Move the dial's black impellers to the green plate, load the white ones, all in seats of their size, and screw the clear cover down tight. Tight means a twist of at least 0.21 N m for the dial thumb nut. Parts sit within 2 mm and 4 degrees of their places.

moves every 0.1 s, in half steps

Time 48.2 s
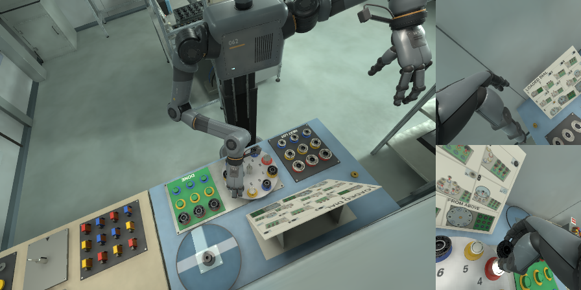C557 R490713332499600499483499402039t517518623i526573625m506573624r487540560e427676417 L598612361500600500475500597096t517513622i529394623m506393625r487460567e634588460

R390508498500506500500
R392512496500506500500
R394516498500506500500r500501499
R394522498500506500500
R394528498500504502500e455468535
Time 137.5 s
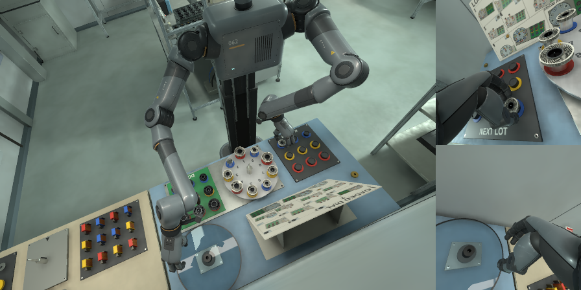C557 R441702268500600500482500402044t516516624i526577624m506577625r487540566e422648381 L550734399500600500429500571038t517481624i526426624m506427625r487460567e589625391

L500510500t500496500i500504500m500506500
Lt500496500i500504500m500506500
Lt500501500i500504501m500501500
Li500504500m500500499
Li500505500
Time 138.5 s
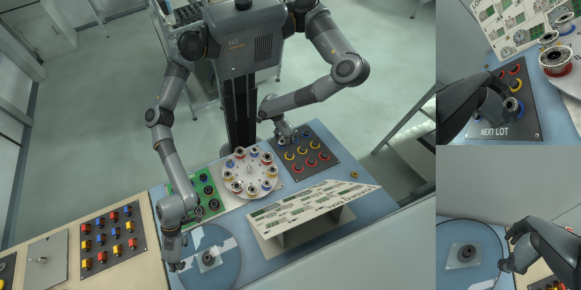C557 R441701268500600500482500402044t516516624i526577624m506577625r487540566e422648380 L549730399499600500430500572031t517478623i526431624m506431625r487460563e589623391

L462450483500504500500r500500497
L438452473500508500500t501490498r500500497
L417458467502510500500r500500497
L409466464500512500500t501489498i500505499m500507498
L407472462500516500500t501488498r500499498e450498489
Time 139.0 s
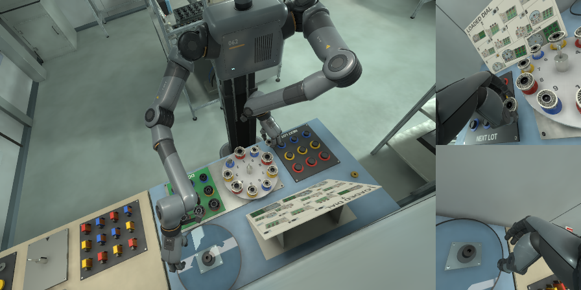C557 R441702268500600500482500402044t516516624i526577624m506577625r487540566e422648380 L529719391500600500437500578031t517478623i526431624m506431625r487460559e580618387

L407478464500518500500t501487498r500499498e448500491
R502500500 L407482464500518502500i500506499m500508497e446500493
R510506500 L405486462500516502500r500499499e446502495
R518514500 L405488462500516500500e440508499
R532526497500496500500 L405494462498516500500
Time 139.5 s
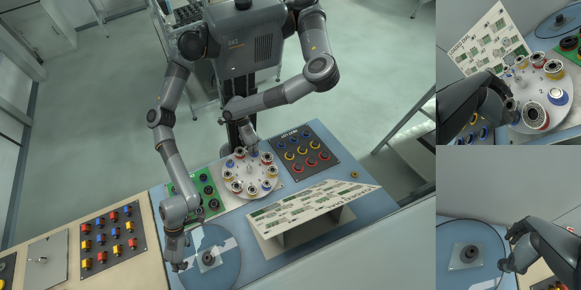C557 R444704268500600500482500402044t516516624i526577624m506577625r487540566e423648380 L503715380500600501450500587031t517479624i525431624m506431625r487458557e565619386

R544538495500494500500 L407500462498516502500t501486497r500499499
R554554495500492502500 L413506464500512502500e450532511
R556566495498490502500 L423514467500508502500e466556517
R546568497498490500500 L448528477498506502500e480564520
R530558499498492500500 L472536486498504502500e490558520
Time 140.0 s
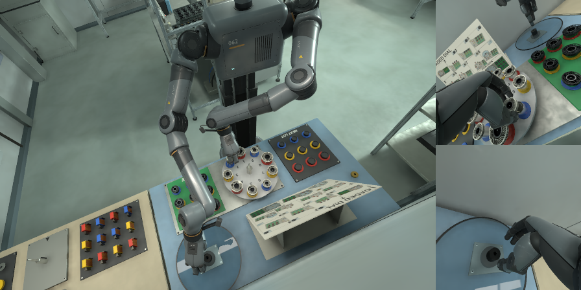C557 R457720266500600500490500400044t516516624i526577624m506577625r487540566e435653377 L483719372500600501458499591031t517478624i525431624m506431625r486457556e552629389

R514544502 L488534496e498542516
R504528502 L498526500e502530510
R500512500500500500500 L502514500e504514504
R500504500 Le502506502
hold
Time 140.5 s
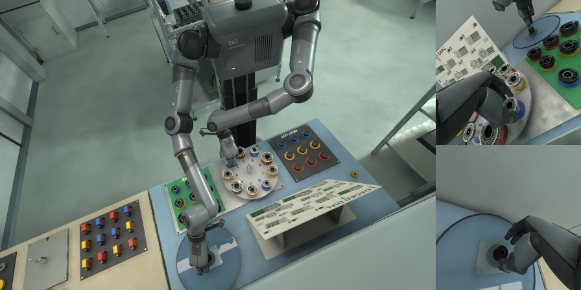C557 R458725266499600499491499400044t516516624i526577624m506577625r487540566e440654376 L482723372499600500459499591031t517478624i525431624m506431625r486457556e552636392

hold
R500512502t500503500i500498500m500496500 L500502500500502500500t500490498i500504499m500506498
R500522500t500505500i500495500m500494500 Lt500497500i500501500m500502500e506508502
R502526500t500505500m500494500 Lt500501500i500499500m500499500
R502524500t500505500i500495500m500494500 Lt500501500i500499500m500499500
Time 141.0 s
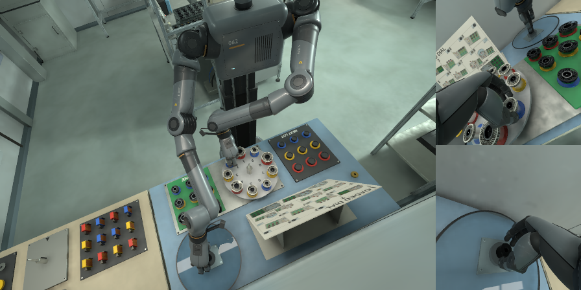C557 R458730266499600500491500400035t516521624i526573624m506571625r487540566e443655376 L482724372499600500459499591033t517480624i526430625m506430625r486457556e553637392

R500516500t500505500i500496500m500494500 Lt500502500i500498500m500498500
R498508500t500505500i500496500m500494500 Lt500502500i500497500m500497500
Rt500505499i500496500m500494499 L500498502t500505500i501494500m500493500r500501502e504506502
R500502500t500500499i500496500m500499499 L500492502500498500500t500504500i501494500r500501505e508512504
Ri500496500 L500482500t500502500r500502507e514514504
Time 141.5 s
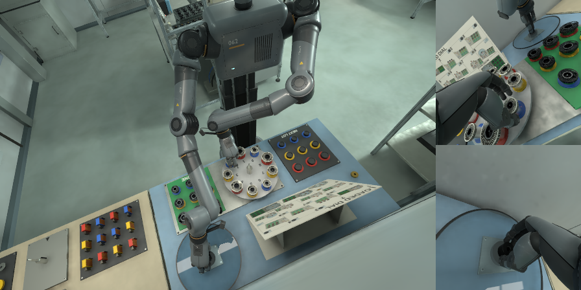C557 R458732266499600499491499400027t517523624i525567625m506567625r487540566e445655375 L482723372499600500459499591045t517485624i526424625m506423625r487459560e554638393

Rt501506499i500499500m500496499 L502468500r500502506e520512504
Rt502517497i500495499m500492498r500501498 L514448498r500501505e532494493
R500498502t502521495i499493498m500490497r500500497 L532434495e540460479
R500486500 L562438491r500500502e562450477
R500470500i499491498m500489496r500500497 L588454488e586454484
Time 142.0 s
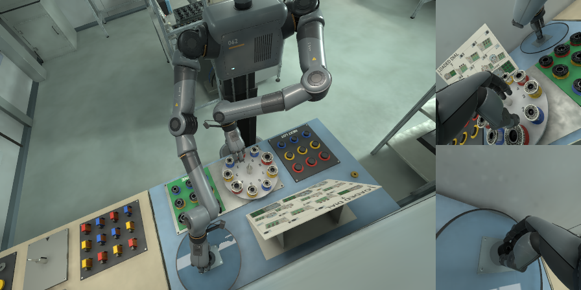C557 R458730266499600500491499400024t517526623i525567625m506566625r487540564e445655375 L492708370499600500459500591045t517485624i526423625m506423625r487460566e564633390

R500444508t501521494i499490497m500488495r500500497 L604472488r500500501e596462496
R498424522t502522494i499489497m500487495r500500497 L610486488e600466506
R495424552t502525492i499488496m500486494r500500497 L610496488e602480520
R493434580500502500500t502526491i499488496 L608500488e601484530
R498446594r500501497 L608506488
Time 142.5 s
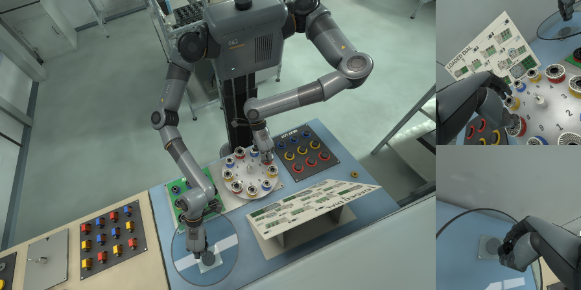C557 R457713280499600499490499400023t517526623i525567624m506565625r487540559e424655386 L522706366499600500459499591045t517485624i526423625m506423625r487460567e593625393

R506456598500502498500 L608510488
R514466600502502498500 L610512486
R520470602502502500500t502525492r500501499e449496557 L610514486
R526472602502504500500e457494553 L610518486
R532476601502504500500 L608520488
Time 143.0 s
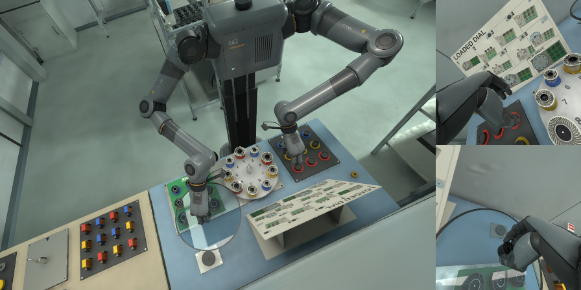C557 R462705307499600498488498401023t517526623i525567624m506565625r487542557e408656403 L552710362499600500459499591045t517485624i526423625m506423625r487460567e614617406

R540480599 L608520488
R546482597502502500500 L606522488
R552484593502504500500 L606524486
R560488589e506518520 L606524486
R566490585502502500500e514522512 L608526486
